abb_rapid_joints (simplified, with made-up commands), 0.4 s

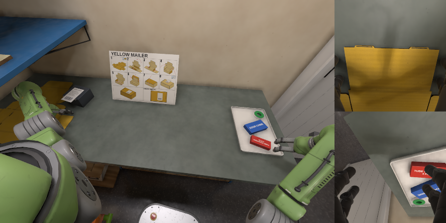R joints 32 -11 61 82 55 -142 -55, 476 -444 907, 32 -20 -93, 23 97 -13, 112, tips 18 -64 147, 18 64 147, -18 65 147, -18 -65 147. L joints 59 55 15 20 35 -109 -16, 401 722 804, 0 0 -100, -99 -13 0, 126, tips 18 86 139, 18 -88 138, -18 -87 139, -18 88 139. Torso joints 624. Base. Head 14 50. Camera 107 19 1466, 62 15 -77, 24 -97 0
T_ROB_R: MoveAbsJ [32.1,-11.2,61.2,81.8,55.3,-141.6,-54.9], v10, fine, tool0;
T_ROB_R: g_MoveTo 112.3;
T_ROB_R: Set_thumb [18.5,-64.2,146.7];
T_ROB_R: Set_index [18.4,64.1,146.8];
T_ROB_R: Set_middle [-18.4,64.7,146.7];
T_ROB_R: Set_ring [-18.4,-64.6,146.9];
T_ROB_L: MoveAbsJ [58.6,55.3,15.3,19.5,35.1,-109.4,-16.1], v10, fine, tool0;
T_ROB_L: g_MoveTo 126.1;
T_ROB_L: Set_thumb [18.4,86.1,139.3];
T_ROB_L: Set_index [18.4,-88.0,138.3];
T_ROB_L: Set_middle [-18.4,-87.4,138.8];
T_ROB_L: Set_ring [-18.4,87.7,138.6];
Set_torso [623.7];
Set_base [0.0,0.0,0.0];
Set_head [13.9,49.9];

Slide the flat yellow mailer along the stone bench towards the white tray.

T_ROB_R: MoveAbsJ [32.0,-11.3,61.3,81.8,55.4,-141.6,-54.8], v10, fine, tool0;
T_ROB_R: Set_thumb [18.4,-64.9,147.0];
T_ROB_R: Set_index [18.4,63.8,147.1];
T_ROB_R: Set_middle [-18.4,63.8,146.9];
T_ROB_R: Set_ring [-18.4,-64.0,147.1];
T_ROB_L: MoveAbsJ [58.6,54.8,16.0,19.5,35.4,-109.9,-15.9], v10, fine, tool0;
T_ROB_L: Set_thumb [18.4,80.2,142.3];
T_ROB_L: Set_index [18.4,-77.3,144.6];
T_ROB_L: Set_middle [-18.4,-78.0,144.2];
T_ROB_L: Set_ring [-18.4,77.4,144.7];
Set_head [13.8,49.8];
